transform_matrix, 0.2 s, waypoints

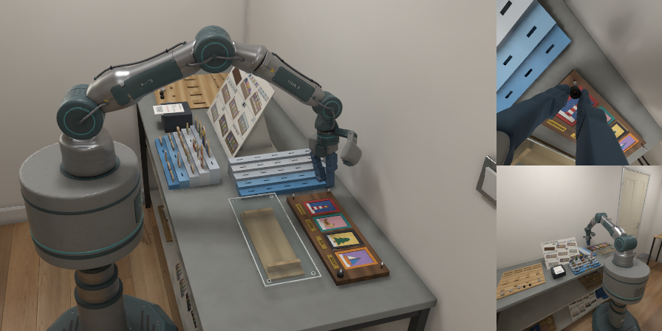R 760 -51 77, 10 -14 -98, 60 -78 18, 17. Base. Camera 289 -1388 974, 13 84 -52, 99 -14 3
matrix: 0.791 0.603 0.101 0.760 0.612 -0.778 -0.144 -0.051 -0.008 0.176 -0.984 0.077; gripper: 0.017
base: 0.000 0.000 0.000

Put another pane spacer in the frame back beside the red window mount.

matrix: 0.783 0.611 0.112 0.766 0.621 -0.769 -0.148 -0.055 -0.004 0.185 -0.983 0.068; gripper: 0.014
